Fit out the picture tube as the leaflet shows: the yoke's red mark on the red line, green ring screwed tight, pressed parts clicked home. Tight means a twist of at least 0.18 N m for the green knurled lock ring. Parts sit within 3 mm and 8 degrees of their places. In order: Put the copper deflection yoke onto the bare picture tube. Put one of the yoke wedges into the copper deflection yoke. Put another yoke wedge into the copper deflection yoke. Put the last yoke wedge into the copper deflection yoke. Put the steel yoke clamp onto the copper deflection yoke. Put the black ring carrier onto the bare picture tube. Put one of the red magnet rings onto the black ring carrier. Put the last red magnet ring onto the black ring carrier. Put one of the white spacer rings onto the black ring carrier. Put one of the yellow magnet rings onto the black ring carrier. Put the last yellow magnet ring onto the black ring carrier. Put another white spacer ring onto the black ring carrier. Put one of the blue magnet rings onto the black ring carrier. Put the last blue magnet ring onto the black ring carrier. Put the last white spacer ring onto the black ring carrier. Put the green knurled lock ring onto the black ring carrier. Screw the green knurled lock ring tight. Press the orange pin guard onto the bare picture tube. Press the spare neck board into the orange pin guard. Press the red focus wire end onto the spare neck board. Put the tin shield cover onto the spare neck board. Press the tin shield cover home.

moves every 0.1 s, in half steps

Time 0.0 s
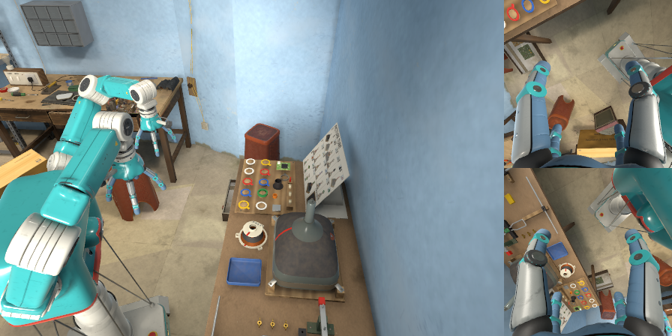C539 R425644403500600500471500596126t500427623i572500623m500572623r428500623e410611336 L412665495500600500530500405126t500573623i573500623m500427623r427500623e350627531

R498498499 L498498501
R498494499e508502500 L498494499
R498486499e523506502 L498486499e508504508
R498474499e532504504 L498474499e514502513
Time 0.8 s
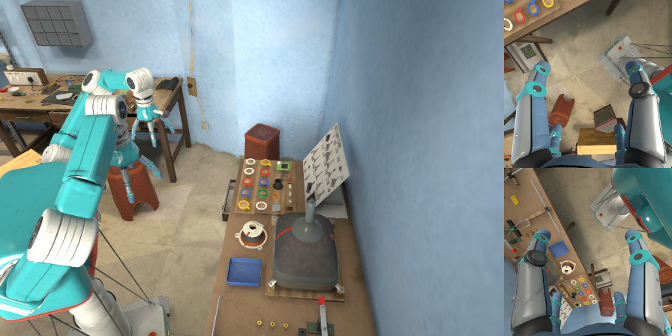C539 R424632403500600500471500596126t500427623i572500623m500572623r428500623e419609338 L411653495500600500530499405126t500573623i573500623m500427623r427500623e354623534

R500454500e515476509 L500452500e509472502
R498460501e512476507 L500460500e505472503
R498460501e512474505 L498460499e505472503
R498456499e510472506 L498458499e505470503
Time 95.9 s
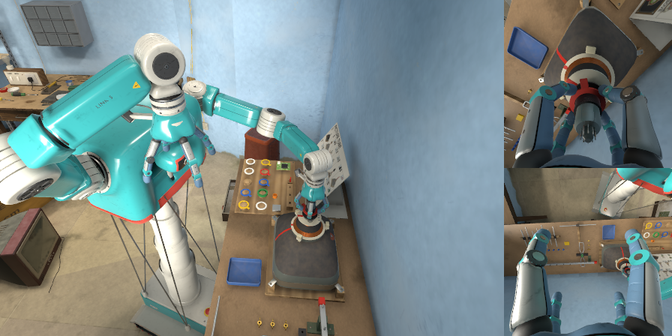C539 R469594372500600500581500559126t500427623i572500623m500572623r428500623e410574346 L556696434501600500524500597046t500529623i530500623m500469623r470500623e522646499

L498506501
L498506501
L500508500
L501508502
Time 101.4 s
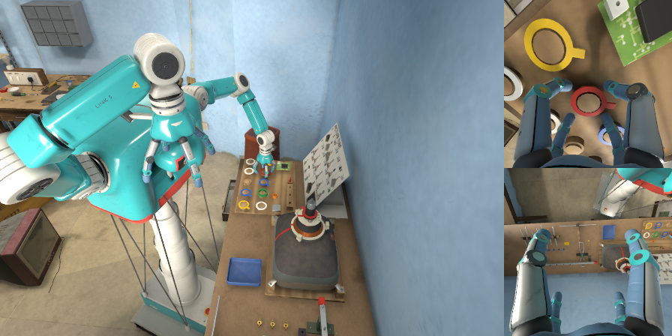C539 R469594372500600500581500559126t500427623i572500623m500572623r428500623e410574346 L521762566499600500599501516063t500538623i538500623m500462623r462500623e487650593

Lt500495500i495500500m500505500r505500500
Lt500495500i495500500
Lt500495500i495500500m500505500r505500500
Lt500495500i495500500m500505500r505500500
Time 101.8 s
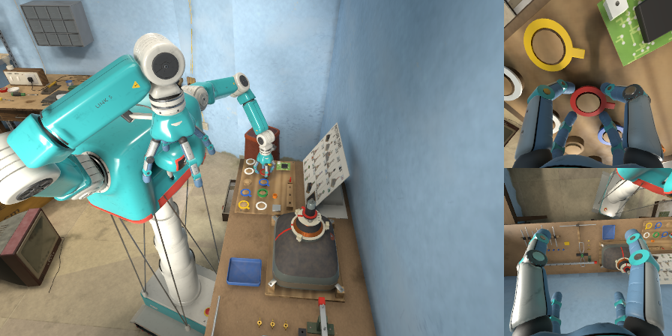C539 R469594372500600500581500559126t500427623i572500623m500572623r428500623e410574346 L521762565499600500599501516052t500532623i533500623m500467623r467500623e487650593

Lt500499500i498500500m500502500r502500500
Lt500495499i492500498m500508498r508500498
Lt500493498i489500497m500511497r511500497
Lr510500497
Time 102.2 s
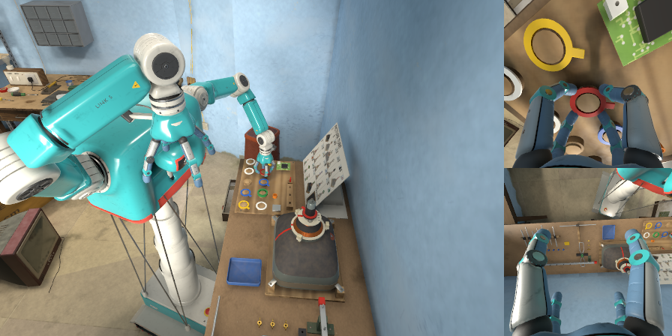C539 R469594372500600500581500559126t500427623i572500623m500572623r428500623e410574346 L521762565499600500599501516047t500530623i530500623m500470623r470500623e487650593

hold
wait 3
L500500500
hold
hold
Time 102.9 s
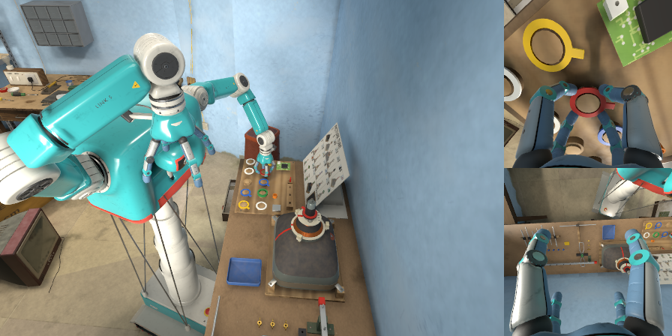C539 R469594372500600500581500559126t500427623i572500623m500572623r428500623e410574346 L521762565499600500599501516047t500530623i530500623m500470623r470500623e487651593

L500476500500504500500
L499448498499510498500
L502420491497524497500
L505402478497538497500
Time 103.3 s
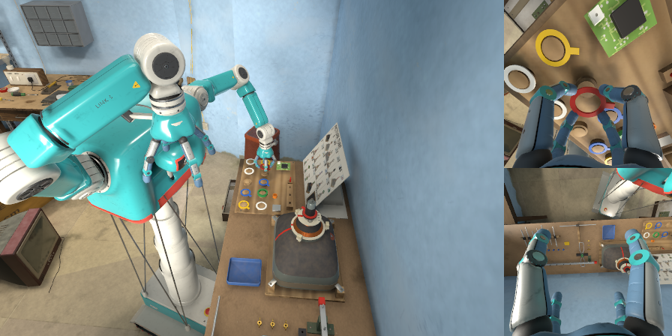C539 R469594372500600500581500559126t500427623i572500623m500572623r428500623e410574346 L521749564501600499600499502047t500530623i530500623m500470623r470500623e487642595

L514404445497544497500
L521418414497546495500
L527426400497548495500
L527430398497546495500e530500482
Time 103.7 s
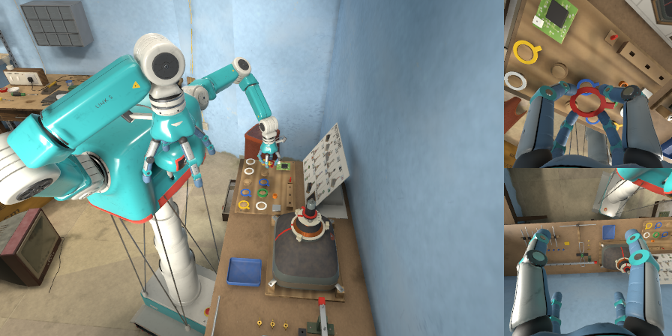C539 R469594372500600500581500559126t500427623i572500623m500572623r428500623e410574346 L527731545504600496594495467047t500530623i530500623m500470623r470500623e489633594

L526432396498546494500
L526430394498546494500
L526432396498546494500
L528430395498546494500
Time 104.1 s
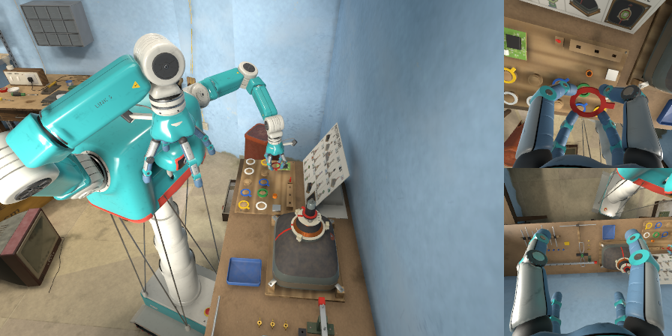C539 R469594372500600500581500559126t500427623i572500623m500572623r428500623e410573345 L533716522507600493576490436047t500530623i530500623m500470623r470500623e498636588

L528430395500546492500
L526432396500544492500
L526430396500544492500
L526430396500546492500
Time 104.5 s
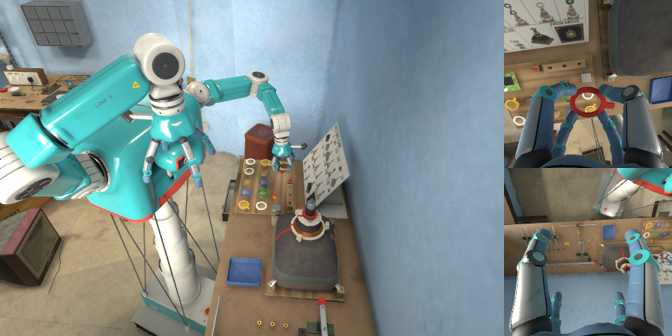C539 R469594372500600500581500559126t500427623i572500623m500572623r428500623e410573345 L539701498510599491549487414047t500530623i530500623m500470623r470500623e510641575

L526432396500546492500
L526430396502546491500
L526430396501544489500
L526430396501544489500
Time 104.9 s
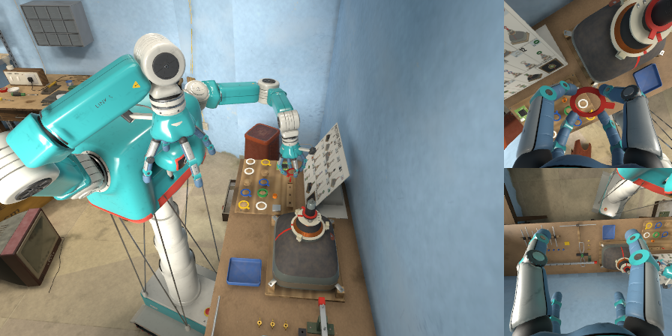C539 R469594372500600500581500559126t500427623i572500623m500572623r428500623e410573345 L545686475514598488516485402047t500530623i530500623m500470623r470500623e522641555

L526430396501546489500
L526434394503546489500
L526454396503542489500
L525472398502538491500
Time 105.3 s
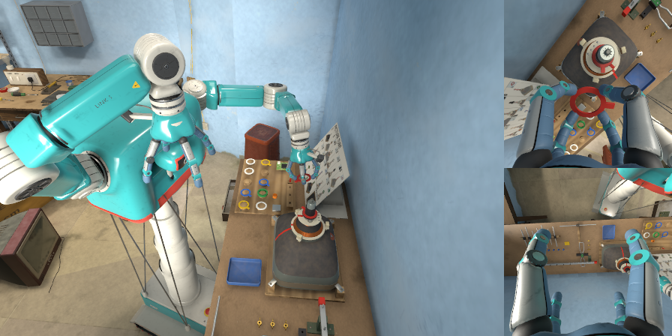C539 R469594371500600500581500559126t500427623i572500623m500572623r428500623e410573346 L551675451516598485481488402047t500530623i530500623m500470623r470500623e528635532

L520488418502528493500
L514496436500516494500
L512504449
L510508460
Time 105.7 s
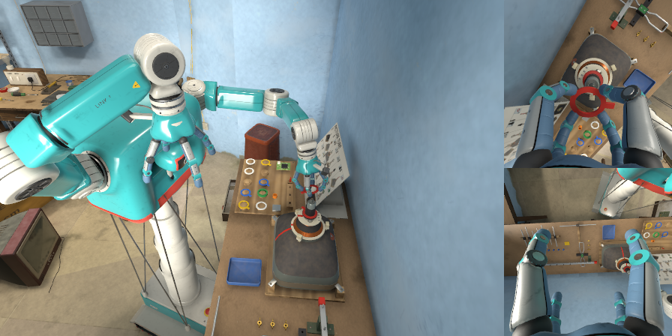C539 R469594372500600500581500559126t500427623i572500623m500572623r428500623e410573345 L555675437518597484471490405047t500530623i530500623m500470623r470500623e528634517

L506516476500500500500
L502524491
L498530501
L496528501
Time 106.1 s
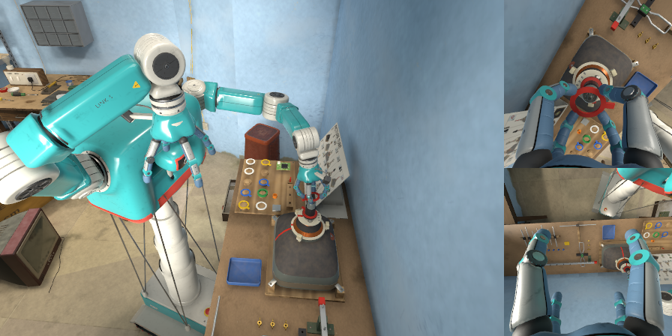C539 R469594372500600500581500559126t500427623i572500623m500572623r428500623e410573345 L555681435518597484471490405047t500530623i530500623m500470623r470500623e527636513

L498528501
L498530501
L498530501
L498526501
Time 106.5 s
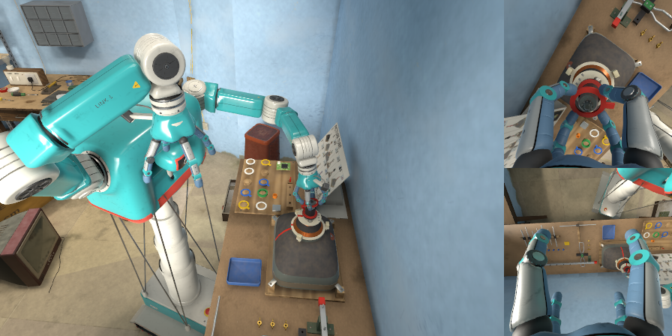C539 R469594372500600500581500559126t500427623i572500623m500572623r428500623e410573345 L555688435518597484471490405047t500530623i530500623m500470623r470500623e527640513

L499514502
hold
L498498501
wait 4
L498494501
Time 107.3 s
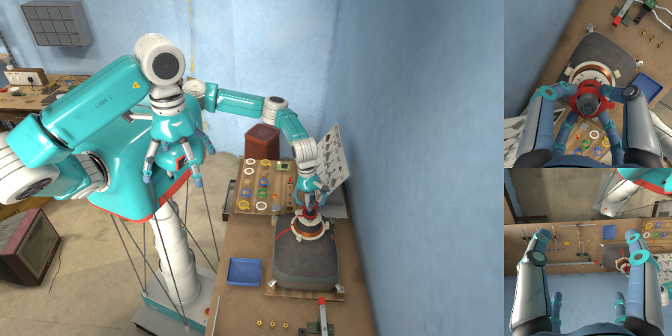C539 R469594372500600500581500559126t500427623i572500623m500572623r428500623e410573345 L555689435518597484471490405047t500530623i530500623m500470623r470500623e527641514

hold
L498496501
hold
Li491501498r508501498
L496500501500504500500i491501498r508501498
L496502499502510499500i491501497m500508498r508501498
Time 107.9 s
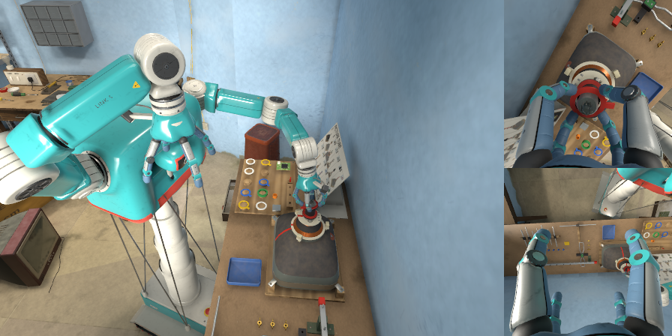C539 R469594372500600500581500559126t500427623i572500623m500572623r428500623e410573345 L555689435517597484470490405047t500530623i530500623m500470623r470500623e527641514

L498504499502510499500
L499502498
L500502500i491501498r509501498
L501500498i491501498r509501498
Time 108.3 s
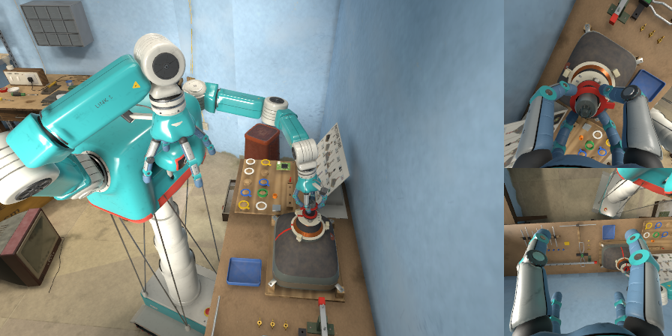C539 R469594372500600500581500559126t500427623i572500623m500572623r428500623e410573345 L555690435517597484465491407047t500530623i530500623m500470623r470500623e526642513

L503500497505500505500i491501498r509501498
L503500497512500513500i491501498r508501498
L503500497518500520500i491501498r508501498
L503502497521500524500i491501497r509501497
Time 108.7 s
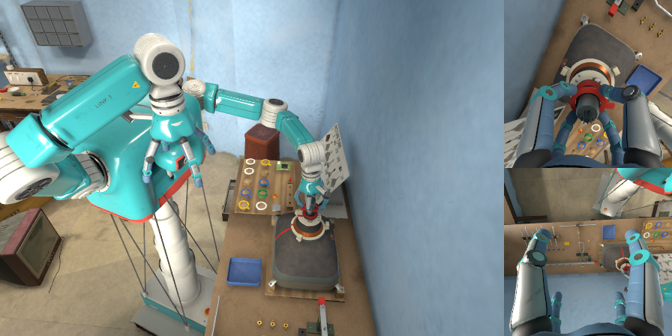C539 R469594372500600500581500559126t500427623i572500623m500572623r428500623e410573345 L556691434508599492466495406047t500530623i530500623m500470623r470500623e525640506

L501502498518500520500i491501497r509501497
L498504501i492501497r509501497
L497506503i492501498r509501498
L497506503t500494498i491501498r509501498
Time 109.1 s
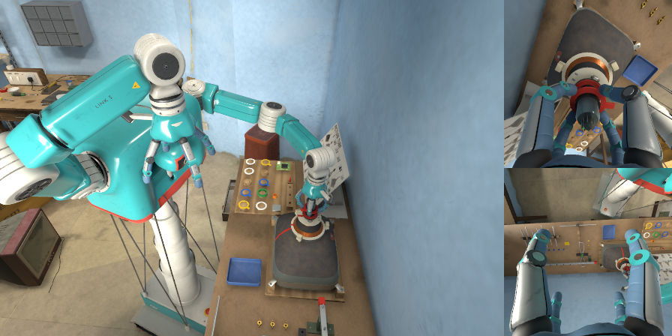C539 R469594372500600500581500559126t500427623i572500623m500572623r428500623e410573345 L556693434499600500466500406047t500530623i530500623m500470623r470500623e523640499

L496508501i491501498r508501498
L498508501i491501497r508501498
L498508501i491501497r509501498
L499508502i491501497r509501497
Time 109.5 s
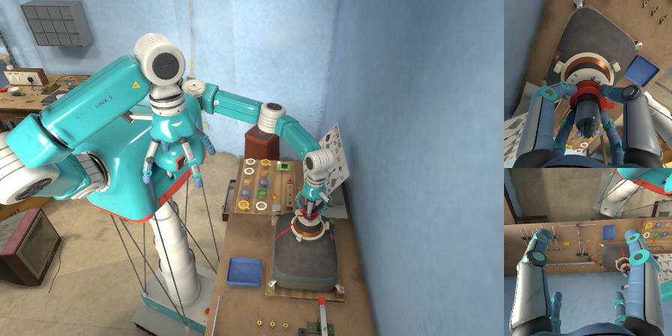C539 R469594371500600500581500559126t500427623i572500623m500572623r428500623e410573345 L556695434499600500466500406047t500530623i530500623m500470623r470500623e523641499

L498508501i491501497r509501497
L498508501i491501497r509501497
L498508501i491501497r508501497
L498508501i491501498r508501498
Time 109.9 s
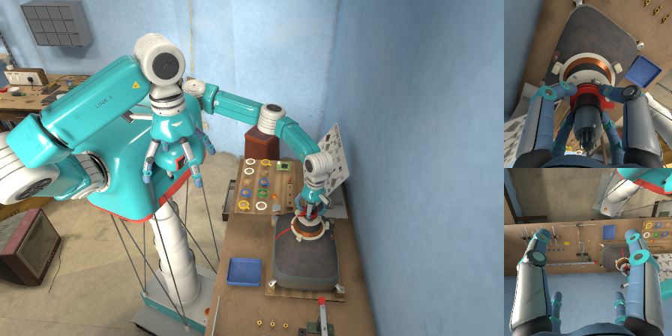C539 R469594372500600500581500559126t500427623i572500623m500572623r428500623e410573345 L556698434499600500466500406046t500530623i530500623m500470623r470500623e523642499

L498506501i491501498r508501498
Li491501498r509501498
Li491501497r509501497
Li491501497r509501497
Li491501497r508501497
Lt500497499i496501499m500505499r504501499
Lt500501500i500500501m500501500r500500501
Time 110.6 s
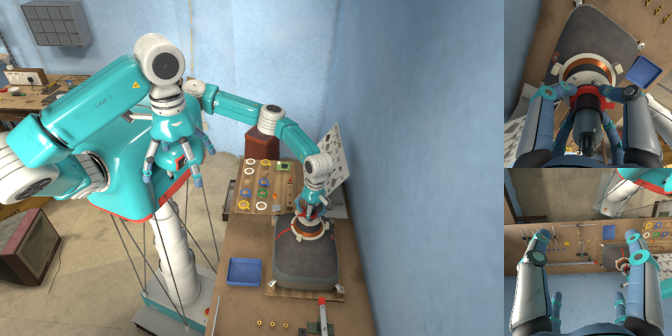C539 R469594372500600500581500559126t500427623i572500623m500572623r428500623e410573345 L556699434499600500466500406047t500530623i530500623m500470623r470500622e523642499

Lt500502500i502500500m500498500r499500500
Lt500503500i503500500m500497500r497500500
hold
hold
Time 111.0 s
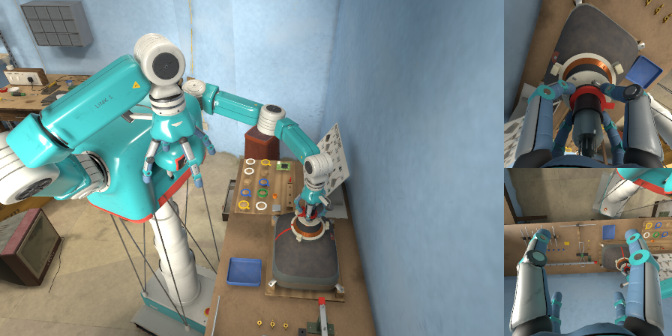C539 R469594372500600500581500559126t500427623i572500623m500572623r428500623e410573345 L556699434499600500466500406052t500533623i533500623m500467623r467500623e523643499

L498482501t500505500i506500500m500495500r494500500
L498458501t500505500m500495500
L499426502t500505500m500495500
L499398502
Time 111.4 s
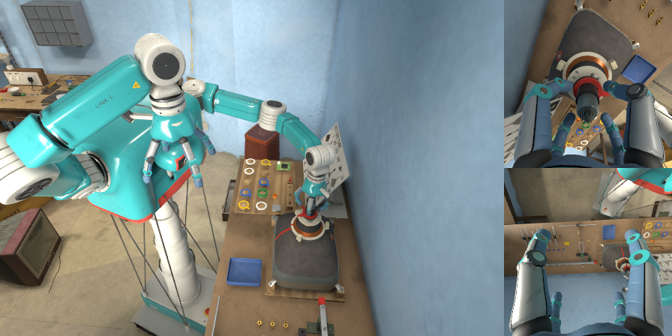C539 R469594372500600500581500559126t500427623i572500623m500572623r428500623e410573345 L556688434499600500466500406062t500538623i538500623m500462623r462500623e523638499

L485408522i502500500r498500500
L464450559
L451492587
L448530594
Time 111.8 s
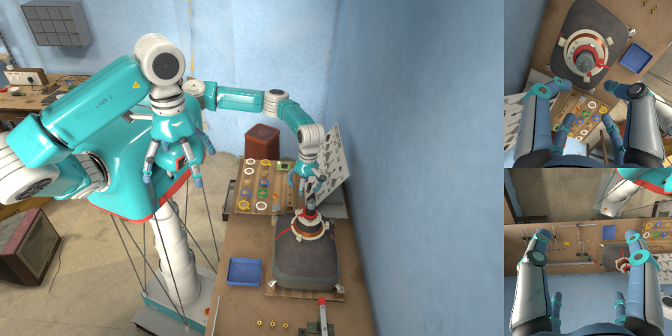C539 R469594372500600500581500559126t500427623i572500623m500572623r428500623e410573345 L548680448500600500466500406064t500539623i539500623m500462623r461500623e527634514

L447560588
L450580579
L455588574
L455590574
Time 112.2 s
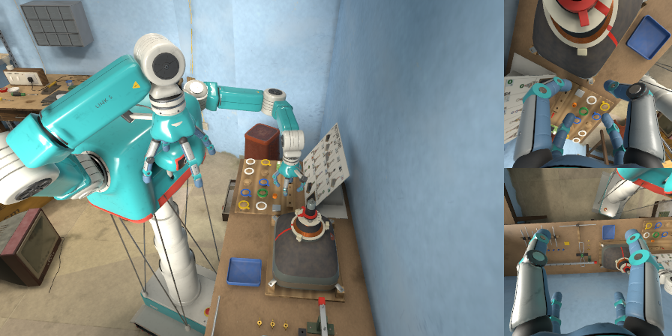C539 R469594372500600500581500559126t500427623i572500623m500572623r428500623e410573345 L538698465499600500466500406064t500539623i539500623m500462623r461500623e526643535

L455590574
L455590572
L457590571
L457590573
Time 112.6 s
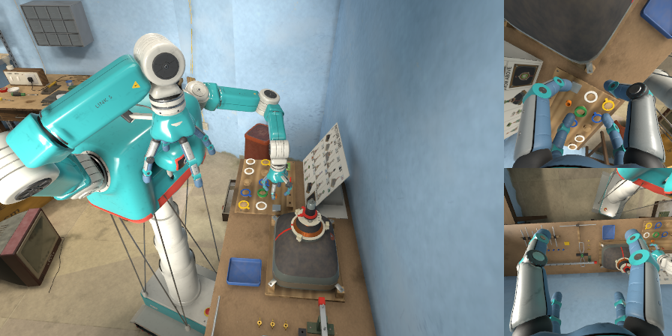C539 R469594372500600500581500559126t500427623i572500623m500572623r428500623e410573345 L528719481499600500466500406064t500539623i539500623m500462623r461500623e521652551

L455590572
L455590572
L457592571
L463592563
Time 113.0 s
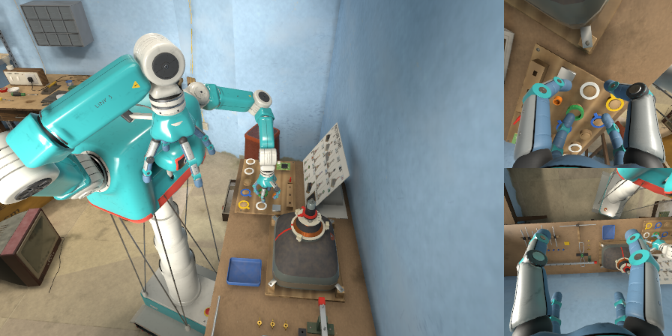C539 R469594372500600500581500559126t500427623i572500623m500572623r428500623e410573345 L519740497499600500466500406064t500539623i539500623m500462623r461500623e512659564

L470586551
L481570532
L491552513
L497526503
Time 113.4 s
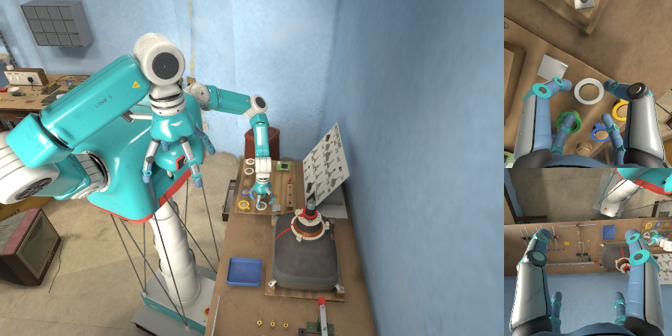C539 R469594372500600500581500559126t500427623i572500623m500572623r428500623e410573345 L515754503499600500466500406064t500539623i539500623m500462623r461500623e507666567

L500504500
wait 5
L500498500
hold
hold
L496514501
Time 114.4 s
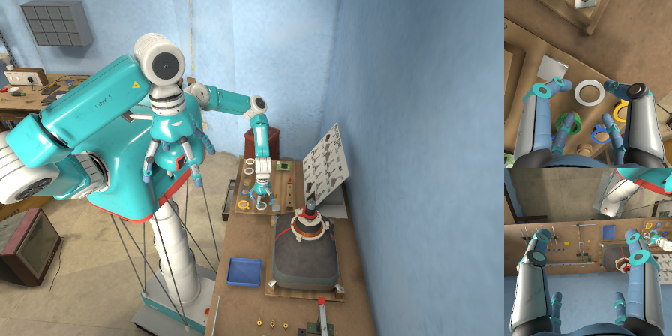C539 R469594372500600500581500559126t500427623i572500623m500572623r428500623e410573345 L516755503499600500466500406064t500539623i539500623m500462623r461500623e507667566

L494530502
L494532502
L498526501
L498514501
